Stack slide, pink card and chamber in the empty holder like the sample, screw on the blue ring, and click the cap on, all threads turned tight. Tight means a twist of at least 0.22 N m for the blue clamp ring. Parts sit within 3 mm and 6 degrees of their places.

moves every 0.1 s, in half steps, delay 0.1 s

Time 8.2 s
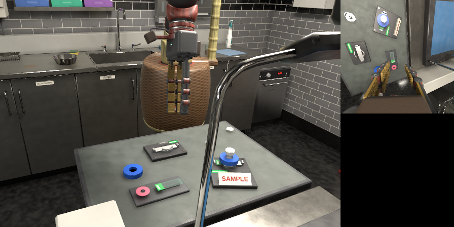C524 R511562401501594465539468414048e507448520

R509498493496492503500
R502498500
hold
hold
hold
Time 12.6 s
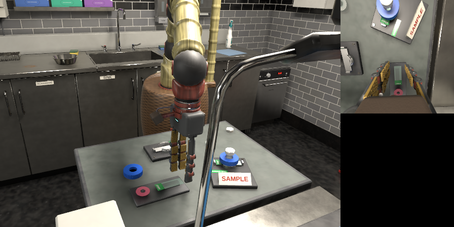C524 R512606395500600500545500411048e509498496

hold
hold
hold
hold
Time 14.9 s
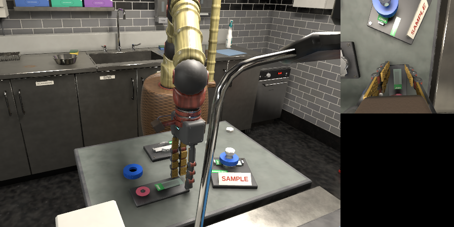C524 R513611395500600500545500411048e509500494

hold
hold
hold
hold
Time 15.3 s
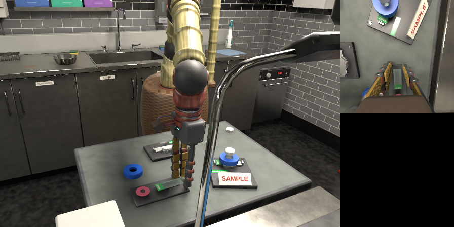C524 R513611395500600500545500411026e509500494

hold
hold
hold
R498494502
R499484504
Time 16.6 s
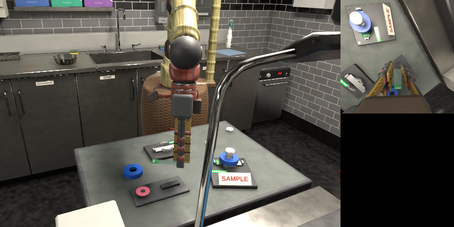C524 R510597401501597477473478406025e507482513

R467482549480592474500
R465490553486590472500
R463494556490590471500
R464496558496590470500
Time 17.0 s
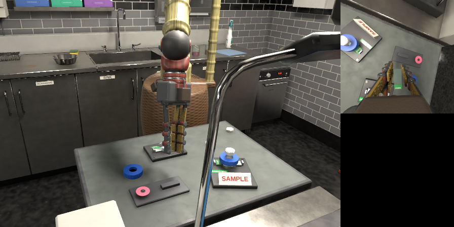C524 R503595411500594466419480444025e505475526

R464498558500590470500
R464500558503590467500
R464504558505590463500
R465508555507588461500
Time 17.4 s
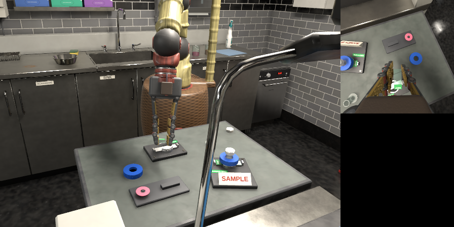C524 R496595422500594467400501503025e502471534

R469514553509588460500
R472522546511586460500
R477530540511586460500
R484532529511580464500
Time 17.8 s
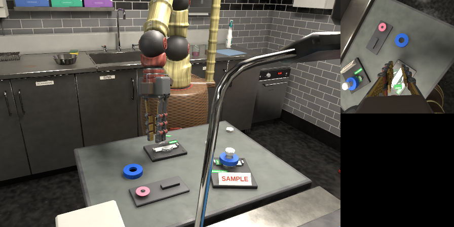C524 R490600431508595471424524560025e498470536

R492530517510570468500
R497522508509550477500e487518480
R499516504506530485500e492516483
R500506502503514494500e496512488
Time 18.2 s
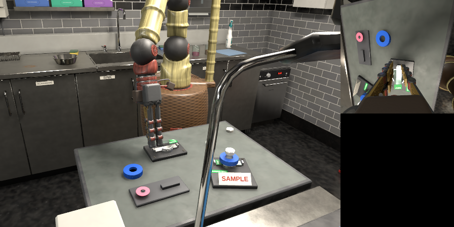C524 R489605433514595473456530585025e496473533

R500498502
hold
hold
hold
R500498502498500500500
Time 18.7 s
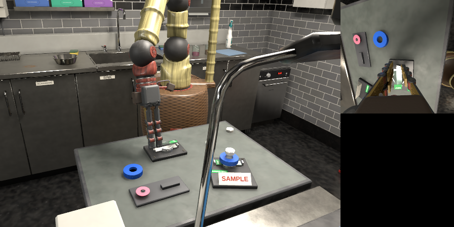C524 R489606433514595473458530586025e496473533

R500500502
R500502502
R498504502
R498506502
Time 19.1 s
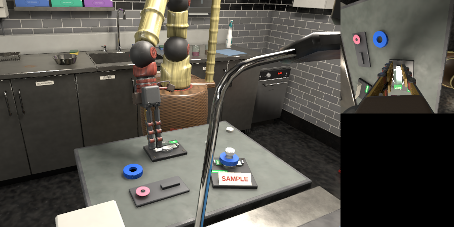C524 R489606433514595473458531586025e496473533

R499506504
R500504502504500501500
R500502502511500505500
R500502500518500510500
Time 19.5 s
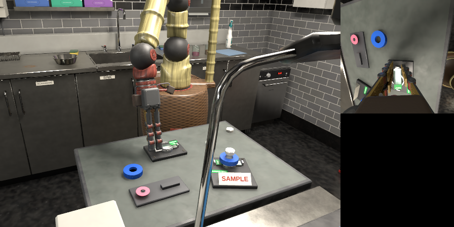C524 R489608433512596476458527586025e496474531

R502502498524500511500
R502502498526500513500
R502502498524500513500
R502500500520500511500
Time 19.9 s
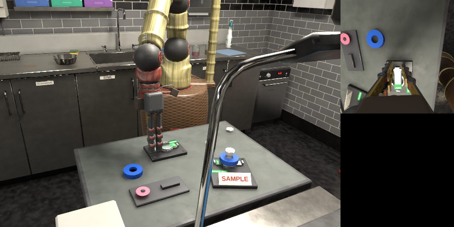C524 R489609432505600492456509589025e498477523

R500502500515500508500
R498500500509500505500
hold
hold
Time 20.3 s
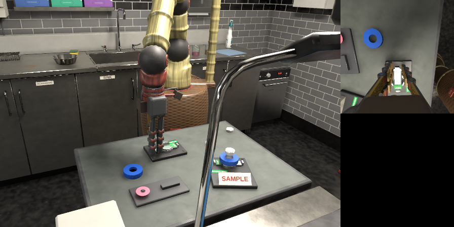C524 R490609432501600500456500590025e499479519

hold
R498500502500500500525
hold
hold
hold
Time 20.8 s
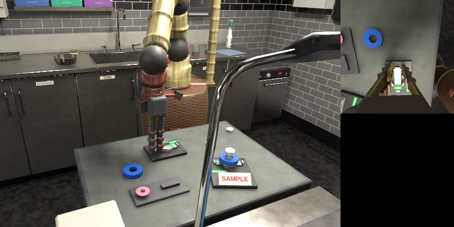C524 R490609432500600500456500590027e499479519

hold
hold
hold
hold
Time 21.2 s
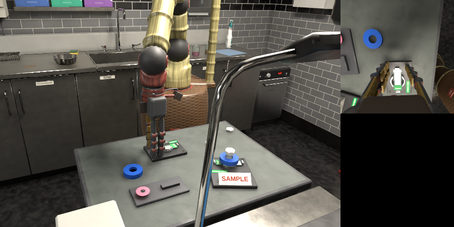C524 R489610432500600500456500590050e499479519

R500490502
R498478502
R499464496494494501500
R498456488486482502500
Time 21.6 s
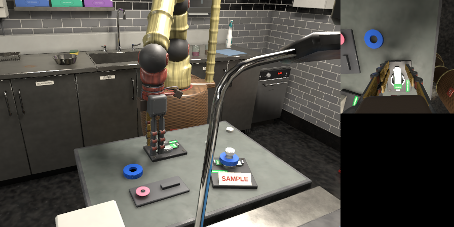C524 R489606432500600499455501589050e499477521

R497458466475466506500
R493466436465452511500
R492478412462442515500
R489486394465438521500
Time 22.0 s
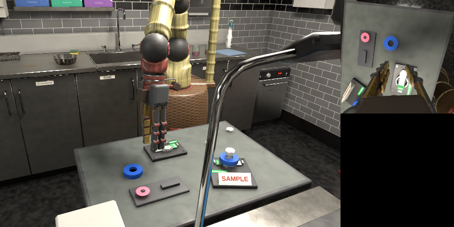C524 R488600420498597478430514570050e500475525

R488492385475436522500
R488496383493436521500
R489498391510438517500
R491502406524446513500
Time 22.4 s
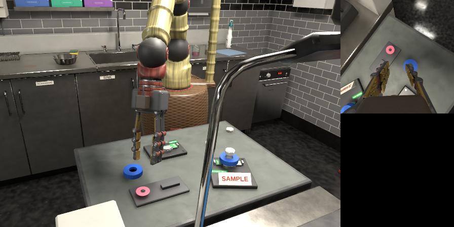C524 R486600397497595470406507532050e498483512

R491506422530452510500
R492510441529458506500
R494516456527464502500
R496520470524470501500
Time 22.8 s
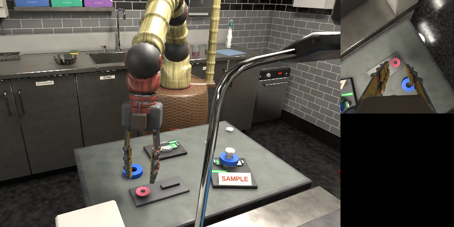C524 R485603384499600490400500503050e496501492

R498518484518478499500
R499512496512486498500
R501504504504494499500
Re503566492
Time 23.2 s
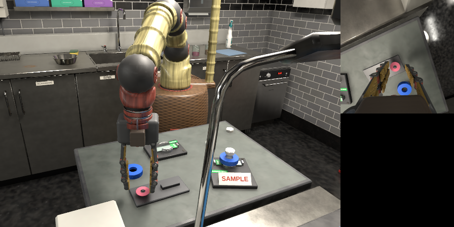C524 R485606381501600500400501491050e495511485

hold
hold
hold
hold
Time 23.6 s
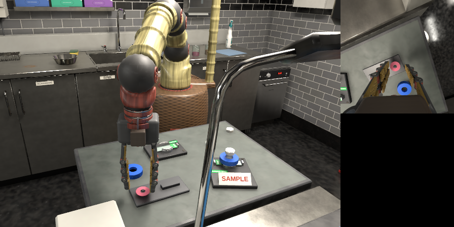C524 R485606382500600500400500491050e495511485

hold
R503494506
Re503564495
R503496504
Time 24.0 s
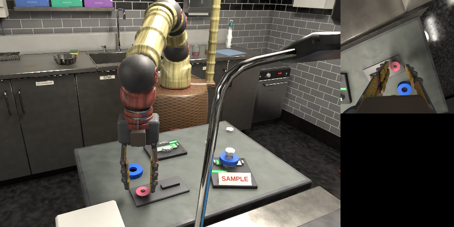C524 R485606382500600500400500491050e495511485

hold
hold
R505504505
R511512509
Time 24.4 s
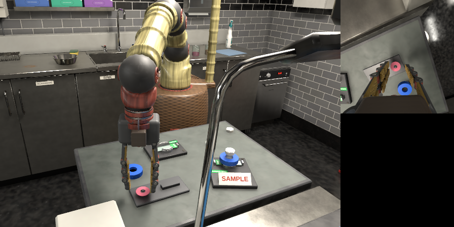C524 R485606382500600500400500491050e496511485

R511520509
R507520505
R501514504
R501506504
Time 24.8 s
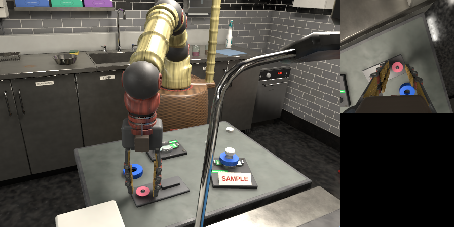C524 R487611383500600500400500491050e496512485

hold
hold
hold
R500496502500500500482
hold
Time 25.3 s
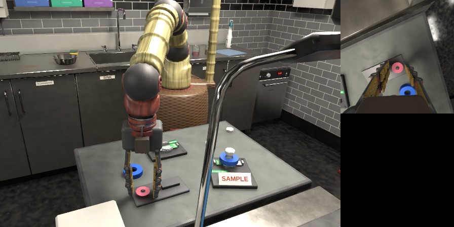C524 R487611383500600500400500491050e496512485

hold
hold
hold
hold
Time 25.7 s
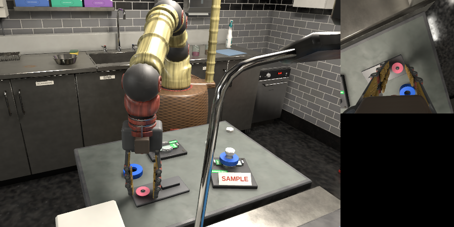C524 R487611383500600500400500491046e496512485

R501496504
hold
R501490504
R501480504
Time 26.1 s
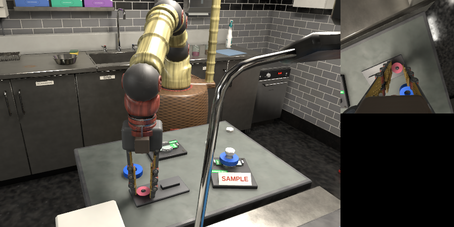C524 R487611383500600500400500491034e496511485

R501468504496498501500
R501458506490496501500
R502454516480492503500
R507452535472490504500
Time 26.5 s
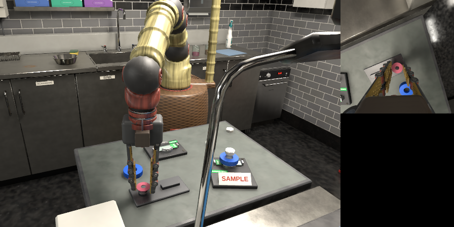C524 R487605383500600495401499489034e497503490

R514460559466488505500
R519470576466486505500
R523482590471484506500
R524492598479484507500
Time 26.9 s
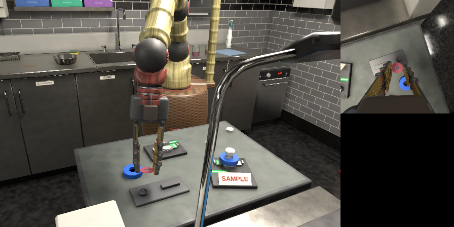C524 R489598395498596473402493482034e500482512

R524496602491484505500
R523500604506484501500
R522500598520484495500
R519502592529486492500
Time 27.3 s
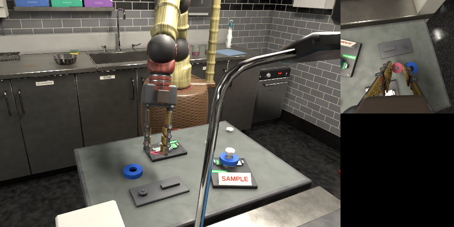C524 R494598415498595468405489471034e502473527

R518506584535486489500
R515510579537486489500
R513514565535486487500
R511520549533488487500
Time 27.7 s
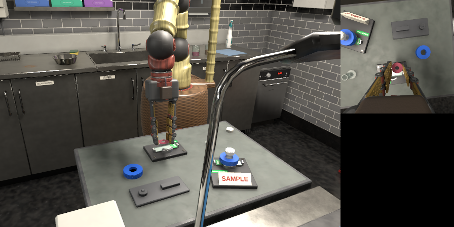C524 R498600431507599489408502461034e501472527

R506522531527492490500
R502518516519494493500
R499508506
R499502504504498497500
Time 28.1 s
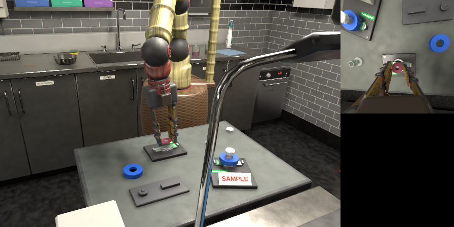C524 R499604437513599506411514457034e499476521

hold
hold
Re500486472
hold
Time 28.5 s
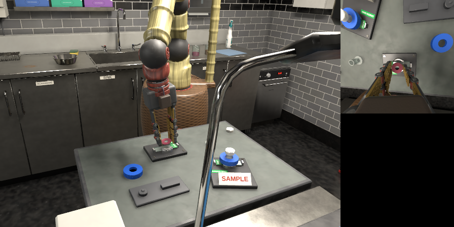C524 R499604437514599506411515457034e499476521

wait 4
R500502498
R500508498
R500512498
R500510500
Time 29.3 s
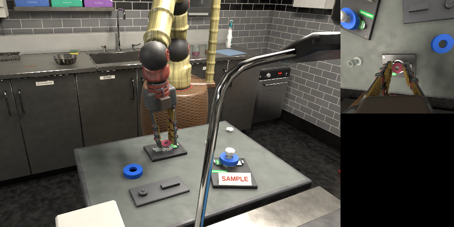C524 R499606436514599507411515457034e499477519

hold
hold
hold
R498498502500502500512
hold
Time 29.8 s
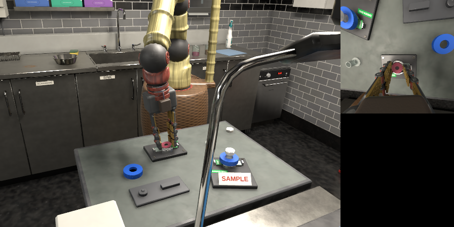C524 R499607436514599506411515457034e499478519

hold
hold
hold
R500496502
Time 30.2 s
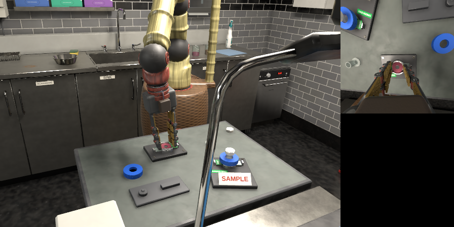C524 R499607436514599507411515457043e499478519

hold
hold
R498490502
R498480502
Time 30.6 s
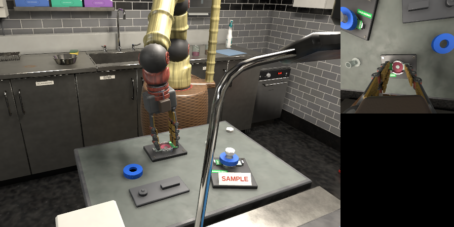C524 R499607436514599507411515457046e499478519

R503472504494500503500
R509472507485502506500
R518474512475506510500
R531476518469508510500
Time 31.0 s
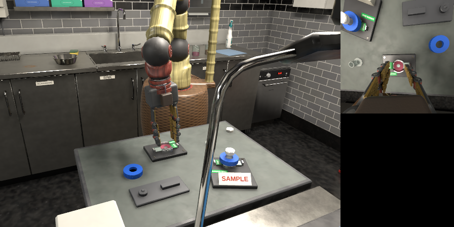C524 R501602437510599497410508458046e501473527

R544480522467508511500
R552486525465510509500
R561490532468510504500
R574492538476510499500
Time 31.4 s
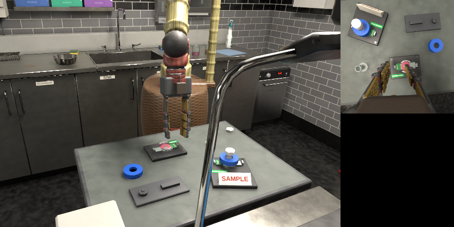C524 R511599442503596474407493464046e507466543

R583492545487510494500
R592494548497512490500
R588498548500512488500
R581502545503510490500
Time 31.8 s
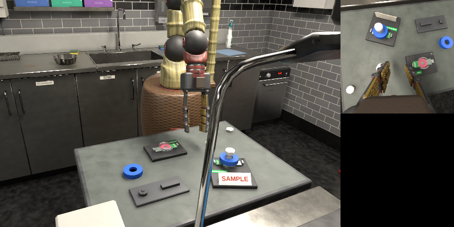C524 R528599451505594468404495472046e512464552

R562506536503506492500
R540506523503504494500
R518508514501504496500
hold
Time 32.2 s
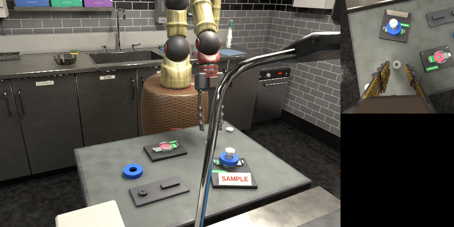C524 R538600456507595468403499476046e514464554

hold
hold
hold
hold
